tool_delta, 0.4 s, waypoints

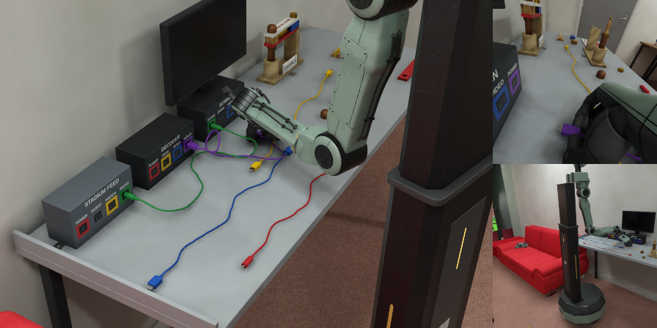R 39 1075 1740, -23 92 32, 81 0 59, 3, tips 22 39 128, 26 70 131, 8 53 85, -13 49 75. Base. Camera 1073, 0 56 83, 100 0 0

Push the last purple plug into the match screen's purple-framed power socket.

R500500500500500500497t502514494i501486493m500500493r500501495 B500500500
